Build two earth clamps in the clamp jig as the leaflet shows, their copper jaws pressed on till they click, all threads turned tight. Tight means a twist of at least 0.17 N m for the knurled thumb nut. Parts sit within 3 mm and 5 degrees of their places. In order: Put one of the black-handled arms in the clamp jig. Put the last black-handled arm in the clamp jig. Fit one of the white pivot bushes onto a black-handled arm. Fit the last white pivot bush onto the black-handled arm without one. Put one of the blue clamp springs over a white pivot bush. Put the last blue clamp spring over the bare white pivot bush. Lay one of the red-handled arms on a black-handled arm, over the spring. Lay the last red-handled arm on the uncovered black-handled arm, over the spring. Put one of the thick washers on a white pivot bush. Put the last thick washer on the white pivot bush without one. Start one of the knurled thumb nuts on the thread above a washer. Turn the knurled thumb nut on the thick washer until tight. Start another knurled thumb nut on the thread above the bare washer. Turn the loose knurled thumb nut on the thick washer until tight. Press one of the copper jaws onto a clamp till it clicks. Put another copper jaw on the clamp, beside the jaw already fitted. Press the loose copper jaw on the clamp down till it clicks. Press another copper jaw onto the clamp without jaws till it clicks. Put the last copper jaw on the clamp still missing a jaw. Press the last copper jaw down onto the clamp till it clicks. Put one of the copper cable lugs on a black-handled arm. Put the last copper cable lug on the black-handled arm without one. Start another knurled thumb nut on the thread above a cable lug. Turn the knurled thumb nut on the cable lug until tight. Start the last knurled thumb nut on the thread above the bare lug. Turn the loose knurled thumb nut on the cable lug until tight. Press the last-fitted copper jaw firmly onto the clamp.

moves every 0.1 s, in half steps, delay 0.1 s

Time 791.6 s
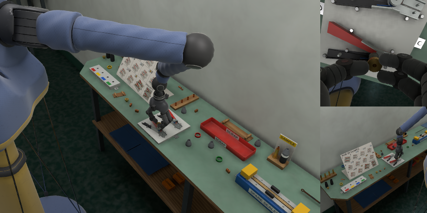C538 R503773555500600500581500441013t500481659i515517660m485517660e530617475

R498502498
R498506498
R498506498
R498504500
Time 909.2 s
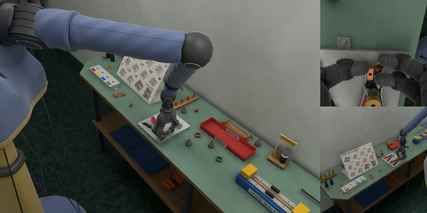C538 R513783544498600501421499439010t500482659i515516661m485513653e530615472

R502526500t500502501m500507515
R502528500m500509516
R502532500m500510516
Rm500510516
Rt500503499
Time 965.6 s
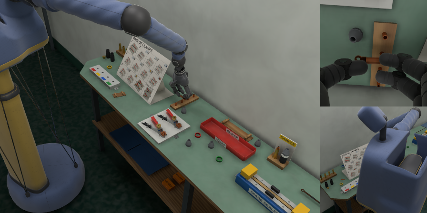C538 R534767610516598511437502577014t500479659i515518661m485514659e475612528

R406502453500494500500
R403504461500494502500e481472467
R399506469500494502500
R399506483502494502500
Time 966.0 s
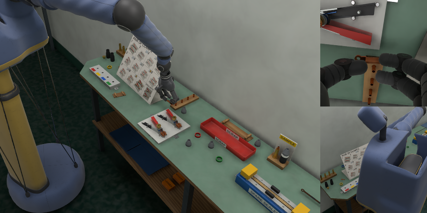C538 R516768602515598511434502575015t500479659i515517661m485514659e471606522

R402508489500494502500
R406510497500494502500
R410510499
R414512501502496502500
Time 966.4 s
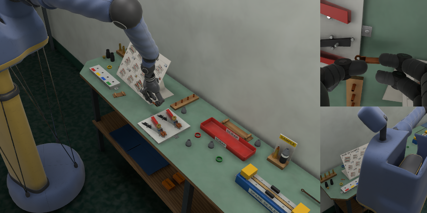C538 R495771600514598512431501572015t500479660i515517660m485514659e469602519

R416516499502494502500
R430530500
R448542502
R468540501
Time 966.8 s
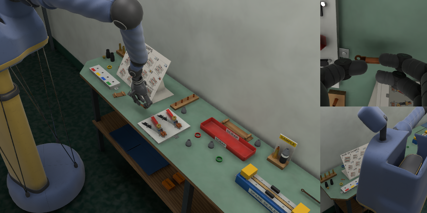C538 R477778600513598513429500570015t500479660i515517660m485514659e470606521

R482528501
R488518498
R492512500
R494506500
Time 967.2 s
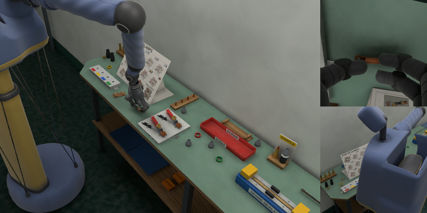C538 R475783600513598513429500570015t500479660i515517660m485514659e471609523

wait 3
R498498500
hold
R498498500
R498498500
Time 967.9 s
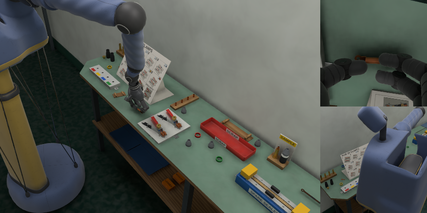C538 R475785600513598513429500570015t500479660i515517660m485514659e472610524

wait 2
R498500500
R498506500
R496508500
R496506500t500503498i500496498
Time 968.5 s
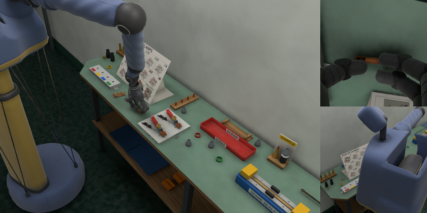C538 R474786600513598513429500570015t500479660i515517660m485514659e472611524

Rt500501499i500498499
R498498500t500499500i500501500m500501500
Rt500497500i500502500m500502500
Rt500496500i500504500m500504500
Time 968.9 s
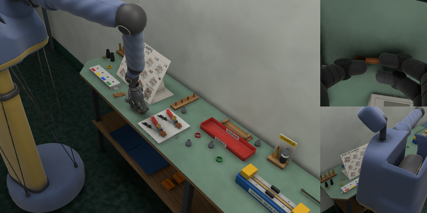C538 R474787600513598513429500570015t500478659i515517660m485514659e472611524

Rt500497500i500505500m500506501
Rt500499500
Rt500501500i500502500m500504501
hold
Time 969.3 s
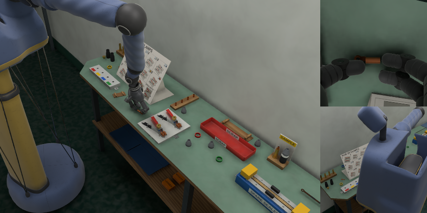C538 R474787600513598513429500570024t500476659i515522661m485521660e472611524

Rt500501499
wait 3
R498488500
R498476500
R498462498502510500500
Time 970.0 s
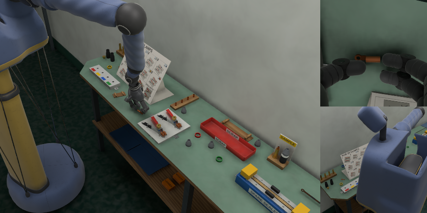C538 R475785600513598513429500570023t500476658i515522661m485521660e472611524

R498452496502522502500
R500460494504542506500
R500474496506560510500t500504500i500496499m500497500
R502478494508574512500t500502500i500498499m500499500
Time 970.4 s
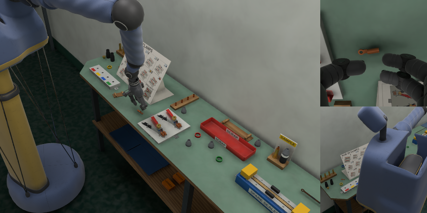C538 R475777599513598513454495589022t500477658i515522660m485521660e470604521

R502476492508580512500t500503500i500496499m500497500e492490488
R502474492508582512500t500500499i500499500m500499500e487490482
R502474494508584512500t500502499i500498499m500498499e490490486
R500476492506580512500t500499500i500500501m500500501
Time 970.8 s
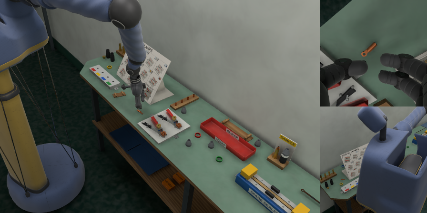C538 R476772598511599511516487598017t500479658i515519660m485519660e467601517

R500478494506572510500t500501500i500498500m500499500
R500482496506558508500t500500501i500500501m500500501
R500486496504546506500t500502499i500498499m500498499
R500488496502532504500t500501501i500500501m500499500
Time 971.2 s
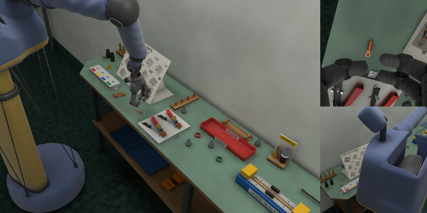C538 R476768597510599511556486582016t500480658i515518660m485518660e466599516

R500492498500518502500i500499500
R498494498500508502500t500500501i500500501
hold
R498498500
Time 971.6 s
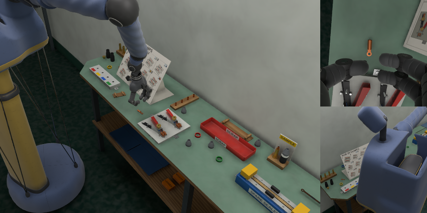C538 R476767596509599510566487574015t500481659i515518660m485518660e466599516

Ri500500499
hold
R494504500
R492516502
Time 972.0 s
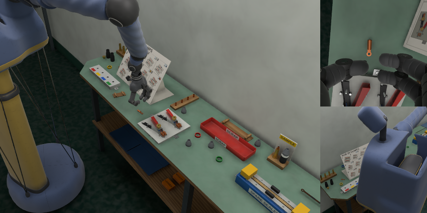C538 R477768596509599510566487574015t500481659i515518660m485518660e466599516

R490532506
R488546510502500498500
R486554510
R488554506
